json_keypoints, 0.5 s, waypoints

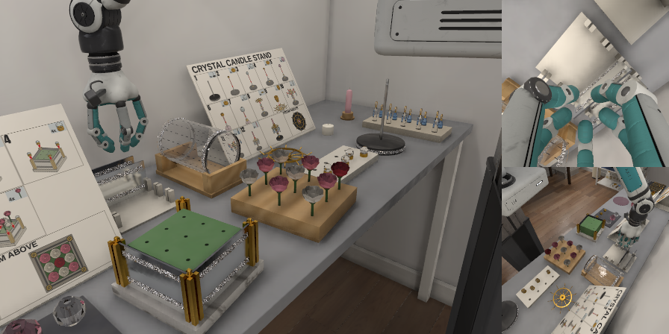R 670 129 159, 0 0 -100, 88 -47 -1, 33, tips 0 -25 146, 23 -7 147, 14 19 146, -15 20 146, -23 -8 146. Base. Camera 109 699 431, 38 -83 -41, -91 -40 -3
{"arm": {"points": [670.6, 128.3, 278.7, 646.6, 141.0, 158.8, 693.6, 116.1, 158.5], "thumb": [0.0, -24.8, 146.3], "index": [22.7, -7.2, 146.6], "middle": [14.3, 19.4, 146.4], "ring": [-14.6, 20.1, 146.5], "little": [-22.8, -7.9, 146.2]}, "base": [0.0, 0.0, 0.000]}

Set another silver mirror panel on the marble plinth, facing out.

{"arm": {"points": [700.1, 117.3, 254.2, 675.1, 125.6, 134.1, 725.7, 109.0, 134.2], "index": [22.8, -7.2, 146.6], "middle": [14.3, 19.5, 146.4], "ring": [-14.7, 20.1, 146.4], "little": [-22.9, -8.0, 146.1]}, "base": [-0.2, 0.1, 0.000]}
